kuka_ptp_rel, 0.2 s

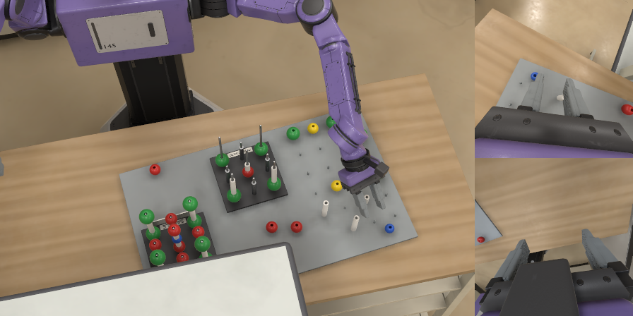R joints 156 -3 -23 77 42 -98 8, 528 -363 1089, 0 0 -100, 0 -100 0, 94. L joints 118 60 51 68 72 55 20, 681 553 932, 60 25 -76, 38 -92 0, 36. Torso joints 648. Base. Camera 1349 203 2542, -47 2 -88, 12 99 -4

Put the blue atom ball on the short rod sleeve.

L: PTP_REL {A1 -7.94, A2 -3.11, A3 2.26, A4 -9.52, A5 6.21, A6 -5.35, A7 -3.29}
